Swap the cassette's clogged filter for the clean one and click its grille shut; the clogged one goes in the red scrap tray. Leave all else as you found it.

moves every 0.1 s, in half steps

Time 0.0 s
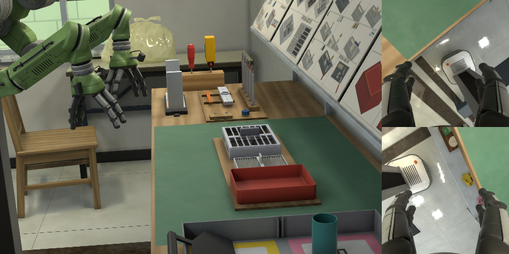C517 R427623684515599508591489459126t518426647i518574647m482574647r482426647e349595682 L440624760503599484443489419126t518574647i518426647m482426647r482574647e368590780

Lt500499500i500501500m500501500r500499500
R504494499499496499500 L501498496501504499500t500494500i500506500m500506500r500494500
R513488493497492497500 L506494491503512497500t500488500i500512500m500512500r500488500
R530474487493480496500 L512490479503526494500t500489500i500512500m500512500r500488500
R549456478490468493500e552478501 L521484467504542490500t500491500i500511500m500511500r500489500e532506495
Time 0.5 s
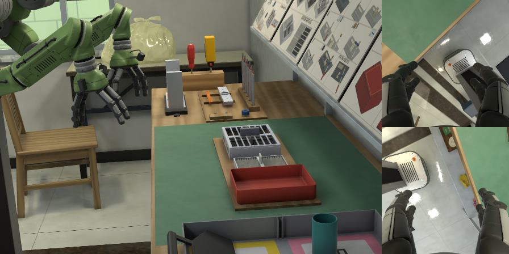C517 R430621682516599506593487465126t518426647i518574647m482574647r482426647e351593682 L442623758504599485436491424109t518563647i518437647m482437647r482563647e369590780

R565442471486458492500e569478498 L529478453507560487500t500494500i500511500m500511500r500489500e545510491
R572436464484452490500e579476496 L537472444510572484500t500495500i500511500m500511500r500489500
R574436458481446490500e579474493 L540470436511578483500t500495500i500511500m500511500r500489500
R574438450480442489500e579478490 L540470433511580483500t500493500i500511500m500511500r500489500
R570444443477440489500e576480488 L539470429511580483500t500492500i500511500m500511500r500489500
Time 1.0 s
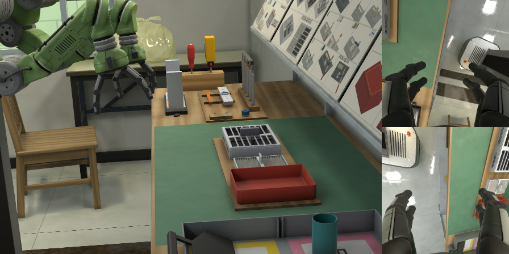C517 R450604671522598500596478516126t518426647i518574647m482574647r482426647e371586680 L452616741510599490402508483080t518552647i518455647m482455647r482545647e382591775

R566446435473436490500e572480483 L537468427512580481500t500491500i500512500m500512500r500488500
R560450427470434493500e565478479 L536468426512580481500t500491500i500512500m500512500r500488500
R554458419469432495500e558482478 L537468425512580481500t500491500i500512500m500512500r500488500
R545470410466430498500e549492472 L537468422514580483500t500492500i500512500m500512500r500488500e547482454
R537480402463430498500 L537468419514580483500t500489500i500506500m500506500r500494500e540474453
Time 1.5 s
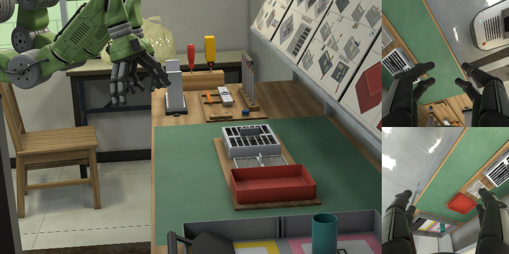C517 R463595652527596491573486567126t518426647i518574647m482574647r482426647e387581674 L461609723517598492414519547052t518539647i518471647m482471647r482529647e395588764

R526488405465436499500 L536468417515580481500t500488500i500505500m500505500r500495500e539472451
R516496415469446500500 L536468417515580481500t500488500e536474449
R509500436477460500500 L536468415517580480500t500497499i500508498m500508498r500492498e535470447
R505502460484474499500 L536468412518578481500t500490496i500518494m500518494r500482494e536472443
R501502479490486499500 L537470410518578481500t500496499i500504499m500504499r500496499
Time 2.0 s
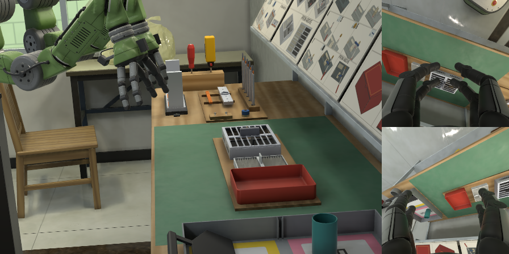C517 R468594632532593482537506593126t518426647i518574647m482574647r482426647e391581668 L471600698527596492475515596021t518523645i518486644m482486644r482514644e404580751

L537468408520578480500t500499501i500494502m500494502r500506502
L534470413517572480500
L529474425514564483500
L520480445511548486500
L514486466507532490500
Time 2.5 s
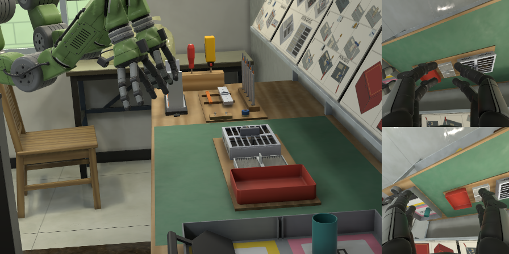C517 R468594631533592481536507593126t518426647i518574647m482574647r482426647e391582668 L479594678534593488531501595031t518524647i518477647m482477647r482523647e412575736

L505492483503516494500
L501496499500506497500
hold
L499498504
hold
hold
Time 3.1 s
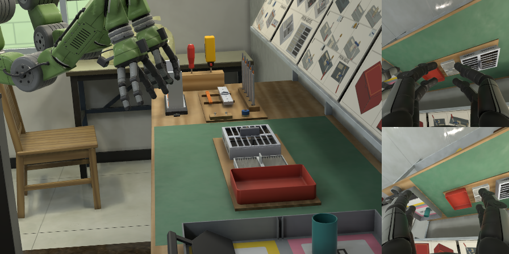C517 R468594631533592481536507593126t518426647i518574647m482574647r482426647e391582668 L479593677535593487535500594031t518524647i518477647m482477647r482523647e413575734

hold
R496496504 L496498504
hold
hold
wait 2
B501500501
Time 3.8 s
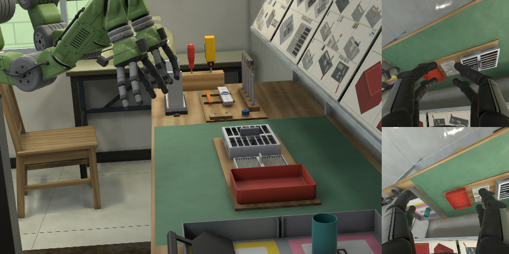C517 R468593631533592481536507593126t518426647i518574647m482574647r482426647e391581668 L479593677535593487535500594031t518524647i518477647m482477647r482523647e413575734

B506497510
B516492525
B527486542
B536482555
B543479566
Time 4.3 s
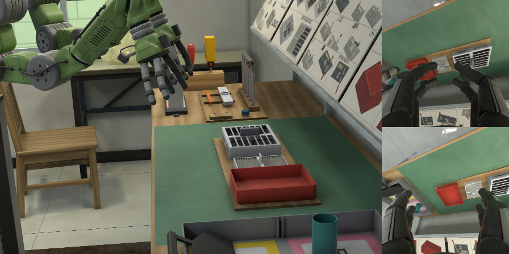C517 R482593638535592484528507596126t518426647i518574647m482574647r482426647e406582668 L489593684537593490527500596031t518524647i518476647m482476647r482523647e421575736

B548478572
B548478573
B545479569
B539482561
B532485549
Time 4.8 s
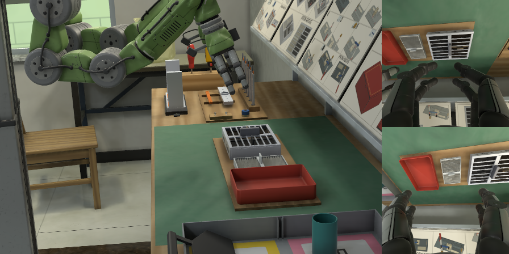C517 R529594664537593493502507600126t518426647i518574647m482574647r482426647e443581672 L524594711537593500501500600031t518524647i518476647m482476647r482523647e441575742

B522489535
B511494517
hold
hold
hold
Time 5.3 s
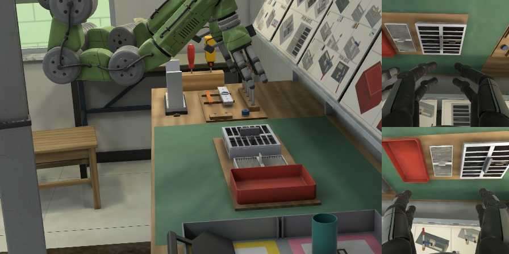C517 R538593672538592496495507600126t518426647i518574647m482574647r482426647e451581675 L529593718537593502494500600031t518524647i518476647m482476647r482523647e445575744

hold
hold
hold
hold
hold
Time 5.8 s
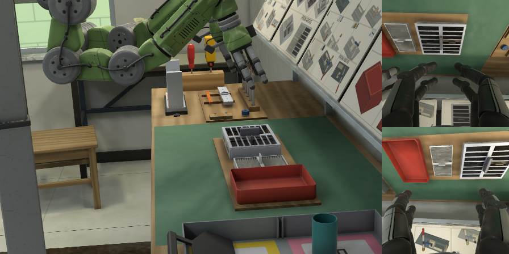C517 R538594672538593496495507600126t518426647i518574647m482574647r482426647e452581675 L530594718537593502494500600031t518524647i518476647m482476647r482523647e446575744

hold
hold
Rt500499499i500501499m500501499r500499499
Rt500493496i500508496m500507496r500492496
Rt500483490i500517491m500517491r500483491
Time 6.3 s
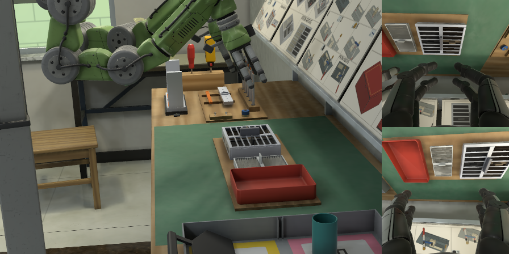C517 R538593672538592496495507600126t518424645i518575646m482575646r482425646e452581675 L529593718537593502494500600031t518524647i518476647m482476647r482523647e446575744

Rt500477484i500524485m500524485r500476485
Rt500479484i500521485m500522485r500479485
Rt500489490
hold
hold
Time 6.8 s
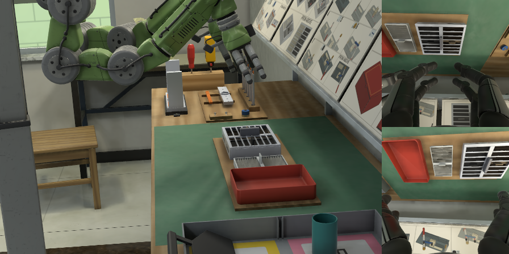C517 R538593672538592496495507600126t518399627i518600630m482601629r482400630e452581675 L529593718537593502494500600031t518524647i518476647m482476647r482523647e446575744

hold
R500512503 L500512500
R503528503 L503528500
R507554501500500503500 L507552496500500503500
R511574503499500504500 L511572494
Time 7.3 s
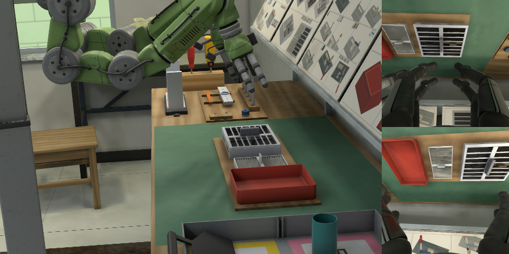C517 R539601672536593496495507600126t518399627i518600630m482601629r482400630e452585675 L531601717536593502494500600031t518524647i518476647m482476647r482523647e446577744

R513590504499498504500 L514586491499500504500
R514594505500498503500 L517592491499500504500
R513594504500500503500 L517592491
R513592504500500503500 L514590491499498501500
R513592504500498503500 L511588491500498503500
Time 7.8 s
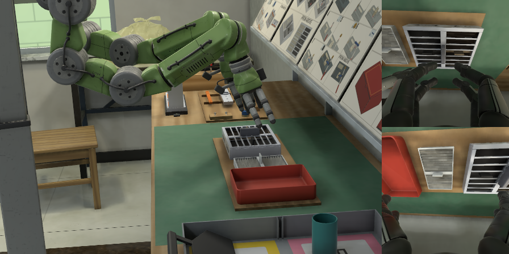C517 R543626673532595496494507600126t518399627i518600630m482601629r482400630e452596675 L535625715532595503493500600031t518524647i518476647m482476647r482523647e446584744

R513584504499498501500 L511580491499500501500
R509564503499500501500 L510562493499500501500
R504542504 L506542497
R500518503 L501518499
hold
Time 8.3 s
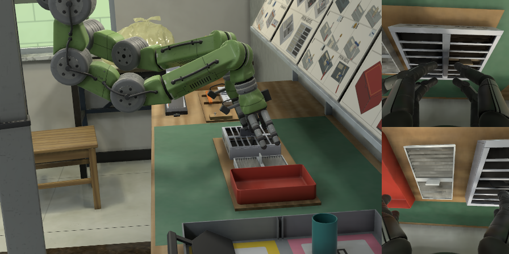C517 R546639673531595495494507600126t518399627i518600630m482601629r482400630e452601675 L538637713531595502493500600031t518524647i518476647m482476647r482523647e448586743

R497496500
hold
R499500501 L499500501t500497500i500503500m500503500r500497500
R497506506 L499506501t500495500i500505500m500505500r500495500
R497512511500498500500 L497512503t500495500i500505500m500505500r500495500
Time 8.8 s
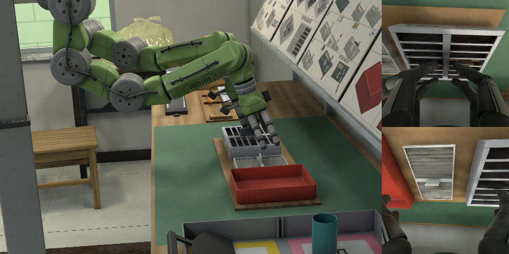C517 R546640673531595495494507600126t518399627i518600630m482601629r482400630e451601675 L538638713531595502493500600025t518521647i518480647m482480647r482520647e448586743

R497516511 L496518501t500495500i500506500m500506500r500494500
R499516507 L496522501t500495500i500506500m500506500r500494500
R497518503 L496522501t500495500i500506500m500506500r500494500
R499520499499500499500 L496518501t500495500i500506500m500506500r500494500
R499522496497500500500 Lt500495500i500506500m500506500r500494500
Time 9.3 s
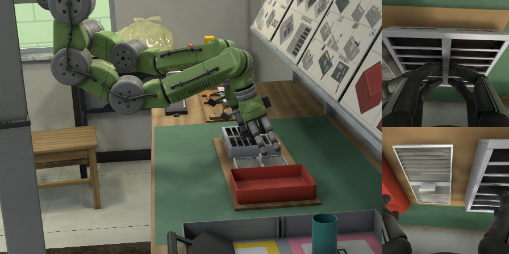C517 R546644674531595496493507599126t518399627i518600630m482601629r482400630e451602676 L537643713531595502493500600011t518514647i518487647m482487647r482513647e447588744

R497524494494500500500i500502498 Lt500495500i500503500m500501500r500499500
R497530494 L499502501t500492496i500513494m500513494r500486494
R497532494 Lt500483491i500526486m500526486r500474486
R496532496i500499501 Lt500476486i500535478m500535478r500465478
Lt500477487
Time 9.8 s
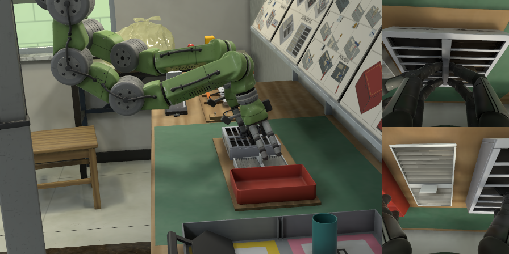C517 R546646673531595499493504600126t518399627i518607625m482601629r482400630e451603675 L537643713531595502493500600005t518511646i518489646m482489646r482511646e448587743

R494524500i500496503 Li500533479
R494522503484500499500i500494505 Lm500533480
Ri500493506
Ri500492506 L500494500
Ri500491507 L500488500
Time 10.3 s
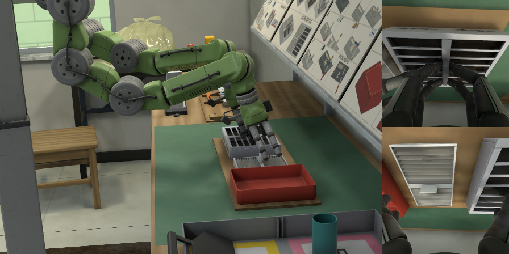C517 R546646673531595499492504600126t518399627i518607625m482601629r482400630e452603675 L537643713531595502493500600005t518511646i518489646m482489646r482511646e448587744

Ri500490507 L500482500
Ri500490507 L500476500
Ri500490507
Ri500490507
hold
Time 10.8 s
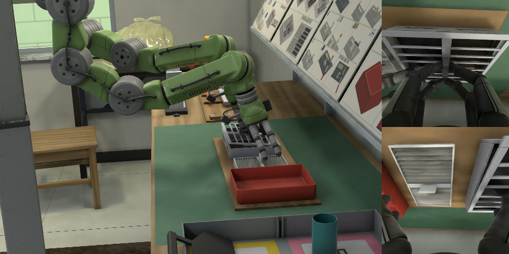C517 R546646674531595499492503600126t518399627i518604627m482601629r482400630e452603675 L537640713532595502493500600005t518511646i518489646m482493645r482507645e448587743

Ri500490507 L501502501499500501500t500477487m500527484r500473484
hold
Ri500489507
R494524497
R493514504484502499500
R494504509487502499500i500489507
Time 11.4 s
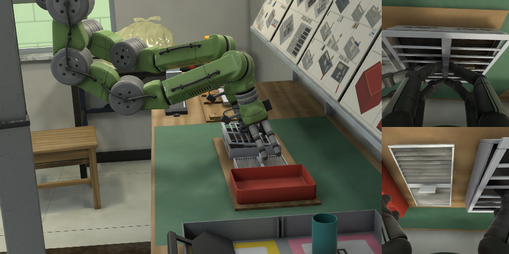C517 R546645674531595499493503600126t518399627i518602629m482601629r482400630e452603675 L537640713532595502493501600005t519511646i518489646m482493645r482507645e448587744

R494492509490500499500 Li500534478
R494482506
R496474499i500496502
R498468490494498497500t500503502i500493503m500497502r500503502 L496500501
R500460477499486499500t500509507i500492505m500490506r500509506 L496490501
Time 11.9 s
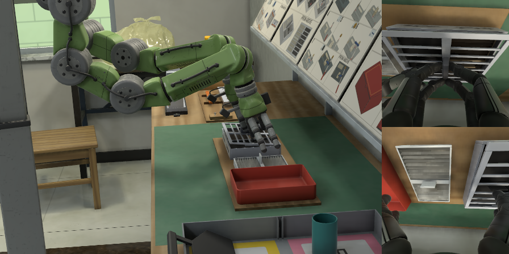C517 R546641674531595497493506600126t518399627i518592635m482601630r482401631e451602675 L538640713532595502493500600005t519511646i518489646m482493645r482507645e447587744

R501452470500472500500t500512510i500489508m500487508r500513508e511472486 L496478504e506494500
R500454475500464500500t500512510i500491507m500487508r500512508 L495460517
R497464486500460500500t500511509i500490507m500489508r500510507 L492448534
R494476506501460501500t500511508i500489506m500488508r500511507 L485444561
R493484521501460501500t500512507i500488504m500488507r500513507 L483444584
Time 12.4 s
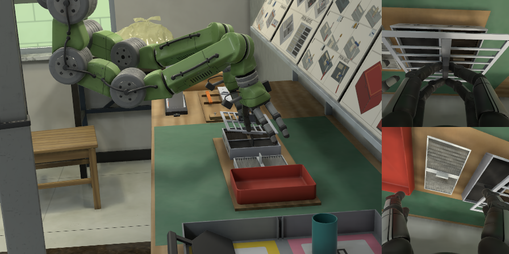C517 R546632669531595506466505594126t518416641i518579644m482585640r482415641e453596672 L537632718531595502493501600005t519511646i518489646m482493645r482507645e446587747

R492488531501460501500t500512505i500489502m500487505r500513505 L479444596501500499500
R492492534501460501500t500509502i500489501m500488503r500512503 L480444598503498497500
R492492534503460500500t500506501i500488500m500490502r500510501 L480442598503494494500
R491492535503460500500t500504500i500489500m500489500r500512500 L480440595501492493500
R491494541503460500500t500505500i500489500m500488500r500511500 L479440594501492490500
